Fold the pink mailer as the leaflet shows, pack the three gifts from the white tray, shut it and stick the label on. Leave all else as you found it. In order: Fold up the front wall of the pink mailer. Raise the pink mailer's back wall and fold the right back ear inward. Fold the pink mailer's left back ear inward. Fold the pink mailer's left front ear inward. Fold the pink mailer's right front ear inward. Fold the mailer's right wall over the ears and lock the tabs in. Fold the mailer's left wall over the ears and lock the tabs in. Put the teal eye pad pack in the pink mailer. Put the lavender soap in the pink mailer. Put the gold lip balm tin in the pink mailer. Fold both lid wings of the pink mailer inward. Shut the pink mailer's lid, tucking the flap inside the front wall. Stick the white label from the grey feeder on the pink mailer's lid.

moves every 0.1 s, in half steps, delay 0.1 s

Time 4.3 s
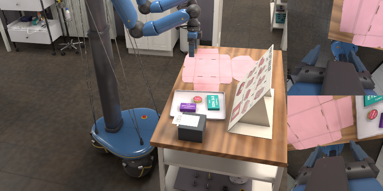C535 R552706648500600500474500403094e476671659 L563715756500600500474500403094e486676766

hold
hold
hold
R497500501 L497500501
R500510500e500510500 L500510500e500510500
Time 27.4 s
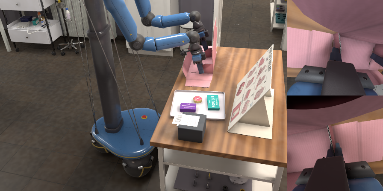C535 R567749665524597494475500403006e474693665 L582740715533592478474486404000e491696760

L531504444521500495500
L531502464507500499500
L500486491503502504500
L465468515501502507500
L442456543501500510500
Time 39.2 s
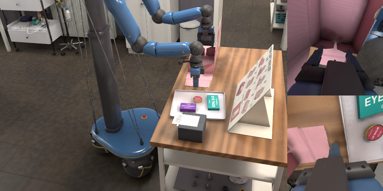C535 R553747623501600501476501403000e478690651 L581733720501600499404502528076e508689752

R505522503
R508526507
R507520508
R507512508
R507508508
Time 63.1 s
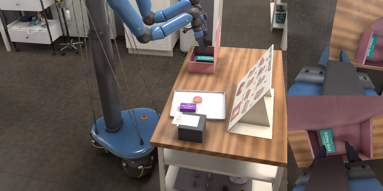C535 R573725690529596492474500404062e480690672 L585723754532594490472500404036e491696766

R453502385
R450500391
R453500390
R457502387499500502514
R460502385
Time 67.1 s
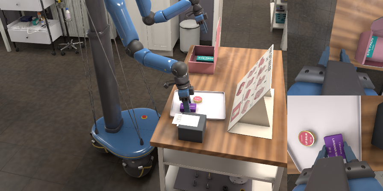C535 R537749575517598497481500402051e472688635 L585723754532594490472500404036e491696766

R500500500500500500490
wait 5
R500478500
R501454503
R504428518
R508416536
R516434559500502500500
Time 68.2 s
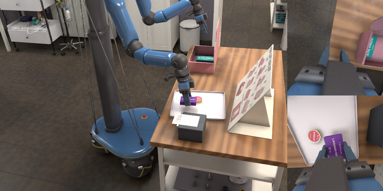C535 R538737578517598497481500402051e471689636 L585723753532594491472500404036e491696766

R522462580500504500500
R527478601
R531482618502502501500
R535484628502504501500
R539488637
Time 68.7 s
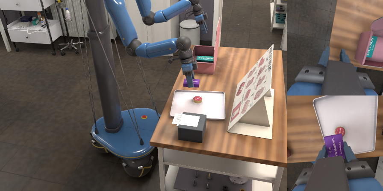C535 R545727604517598496478500402051e470692646 L585723754532594491472500404036e491696766

R539492642500502500500
R539492642501504498500
R539494637
R539496633502502501500
R541500625502502501500
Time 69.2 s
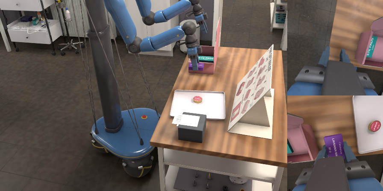C535 R557725647517598495475499403051e473693660 L585723754533594491472500404036e491696766

R544502620503502499500
R548502617
R548502617
R548504617500502500500
R544506611
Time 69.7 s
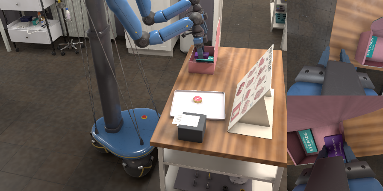C535 R570727679516599495473499404051e484688670 L585723754533594491472500404036e491696766

R527502567
R509500521
hold
hold
hold
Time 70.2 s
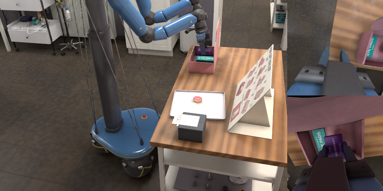C535 R574727688517598495473500404051e488686674 L585723753532594491472500404036e491696766

hold
R523524495
R542550489
R532566492
R511572497
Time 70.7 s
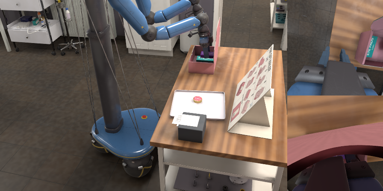C535 R580737687516599495473499404051e492683674 L585723754532594490472500404036e491696766

R501564498
R497548501
R497530501
R497516501500498500510
R500506500500500500508
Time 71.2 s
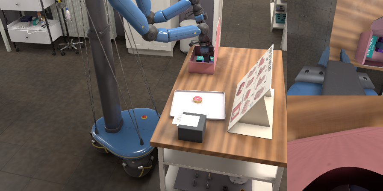C535 R580749686517598495473500404051e492683673 L585723754533594490472500404036e491696766

hold
hold
hold
hold
hold
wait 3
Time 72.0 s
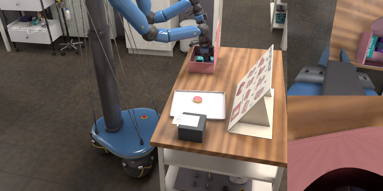C535 R580749686516599495473500404059e492683673 L585723754532594490472500404036e491696766

R498500499
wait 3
R500480500
R500458500
R500436500
R498424499
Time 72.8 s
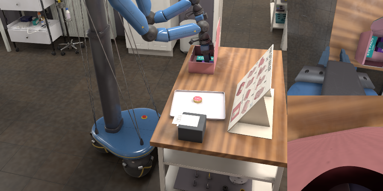C535 R580743686517598495473500404059e492684673 L585723754532594490472500404036e491696766

R491426495
R480438482
R458458447
R437474411
R428490394
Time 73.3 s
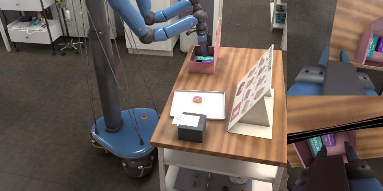C535 R571726675517598495473500404059e484688669 L585723754532594490472500404036e491696766

R431498389500500500513
R442500386
R451502385499504502500
R462506381499510502500
R469508378500514500500
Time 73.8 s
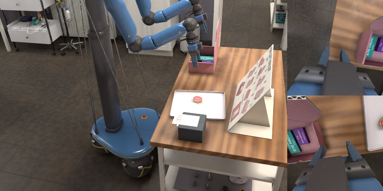C535 R555726644517598495470500405072e471694659 L585723754533594490472500404036e491696766

R474512376500516500500
R480514375499516502500
R488518372497516501500
R493522371497518501500
R503524369498518499500
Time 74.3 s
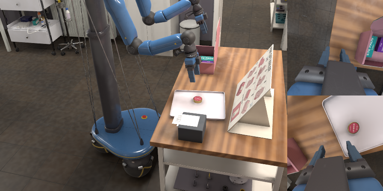C535 R550730609515599493456500410072e472692649 L585723754533594490472500404036e491696766

R509522375498514499500
R507514421498508499500
R503504474
hold
hold
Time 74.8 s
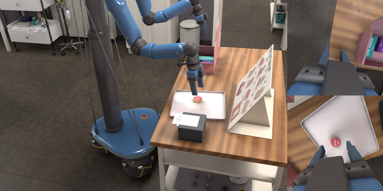C535 R552733592515598491450500414072e477688641 L585723753532594491472500404036e491696766

hold
hold
R501502498
R501502498
hold
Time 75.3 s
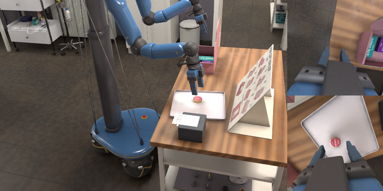C535 R552734592515598491450500414072e477688641 L585723753532594491472500404036e491696766

hold
R499528502
R499556502
R497558501
R497548501
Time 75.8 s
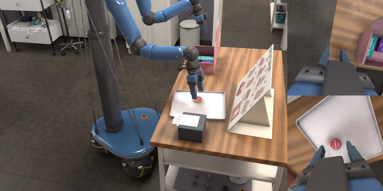C535 R552743592515598491450500414072e476689642 L585723754532594490472500404036e491696766

R499536502
R499524502500500500460
R500512500500500500460
R500502500500500500460
R500498500500500500460
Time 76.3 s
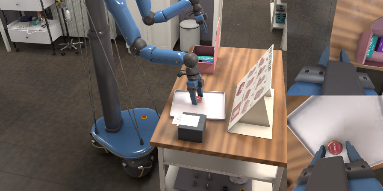C535 R552749592515598491450500414061e476689642 L585723754532594490472500404036e491696766

R498500499500500500460
R498500499500500500490
R500500500500500500490
R500500500500500500490
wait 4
R500478500
R501454503
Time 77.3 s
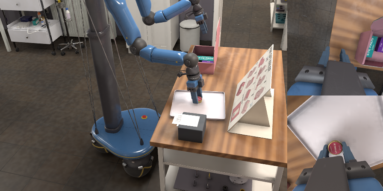C535 R551748592515598491450500414045e476689642 L585723754532594490472500404036e491696766

R504430518
R508416536500498500500
R511432563499492502500
R514458587501488503500
R516474612502486501500
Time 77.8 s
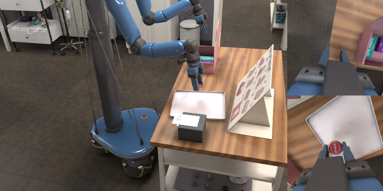C535 R553730603515598491453499412045e476690647 L585723754533594491472500404036e491696766

R516480629503486499500
R514484637500486500500
R510488640500486500500
R505494637502486501500
R500498632502486501500
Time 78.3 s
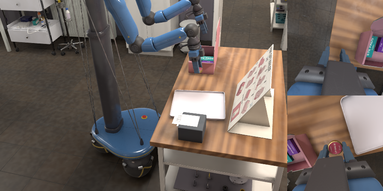C535 R557726639516598493465499406045e473693659 L585723754532594491472500404036e491696766

R502502626500482500500
R504506621500474500500
R522506619497464501500
R536506609495458502500
R528504565496470503500
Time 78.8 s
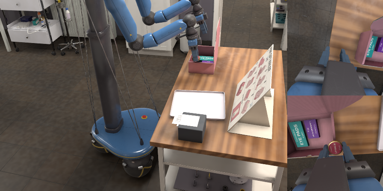C535 R561726673517598495490496401045e476692668 L585723754533594491472500404036e491696766

R511502522
hold
R497498496501500498500
hold
R500500500
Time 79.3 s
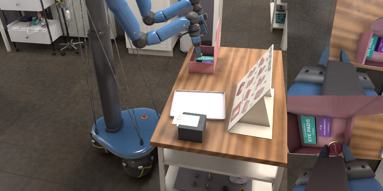C535 R563727678517598495499496400045e477691669 L585723753532594491472500404036e491696766

R502504501
R503526499
R503550499
R503566499
R500572500
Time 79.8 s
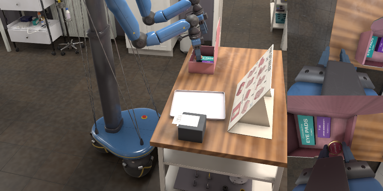C535 R564733678517599495499495400045e476692669 L585723754532594490472500404036e491696766

R498562499
R500546500
R500530500
R500516500500500500510
R500506500500500500507
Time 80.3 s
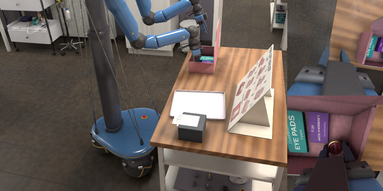C535 R564748678517598495499495400045e475692669 L585723754532594490472500404036e491696766

R500502500
hold
hold
hold
hold
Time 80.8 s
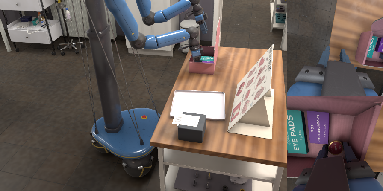C535 R564749678517598495499495400052e475692669 L585723754532594490472500404036e491696766

hold
hold
hold
R497498501
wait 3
R500480500
R500458500
R500438500
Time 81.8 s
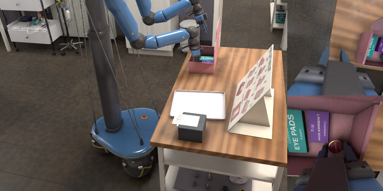C535 R563746678517598495499496400052e475692669 L585723754532594490472500404036e491696766

R500424500 L499492497499506497508
R498426492 L501462489494534490500
R495434479501498498492 L505430482488564480500
R490436451504482484500 L512422474486578476500
R486436426507464470500 L518430467486582476500
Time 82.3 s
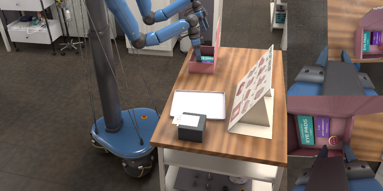C535 R563726675520598497502496400051e474693666 L586713751536589473442499419044e494695768

R489436416509450464500 L527440460487580474500
R499432419509440462500 L531452456487580474500
R513428423509430464500 L537466454486580476500
R525428425508426465500 L542478452486578479500
R537442436507430470500 L549490452494572490500
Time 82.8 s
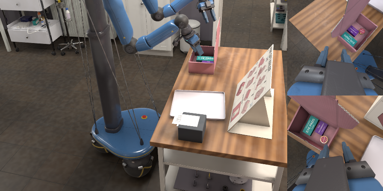C535 R562709655545587521548497412044e466695658 L593700740523577441404509475044e508690770

R541458450506436472500 L555496450503566499500
R548470467505440478500 L543498460504550502500
R560484487502440492500 L520498481502524501500
R565494502499440502500
R544494508498458504500
